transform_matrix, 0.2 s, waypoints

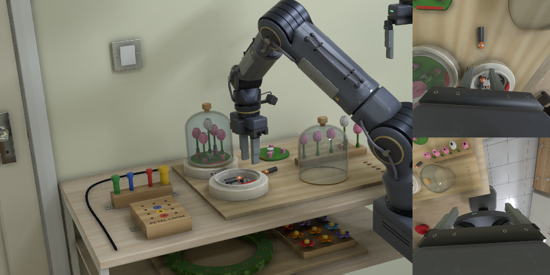R 377 -7 342, 0 0 -100, 0 -100 0, 110. L 497 399 78, 0 0 -100, -95 -31 0, 36. Base. Camera -1097 894 673, 93 -22 -30, -25 -97 -7
right matrix: 1.000 -0.001 -0.001 0.377 -0.001 -1.000 -0.002 -0.007 -0.001 0.002 -1.000 0.342; gripper: 0.110
left matrix: 0.308 -0.951 -0.002 0.497 -0.951 -0.308 0.004 0.399 -0.005 0.001 -1.000 0.078; gripper: 0.036
base: 0.000 0.000 0.000

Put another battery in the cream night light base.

left matrix: 0.362 -0.932 -0.003 0.515 -0.932 -0.362 0.003 0.358 -0.004 0.002 -1.000 0.075; gripper: 0.037
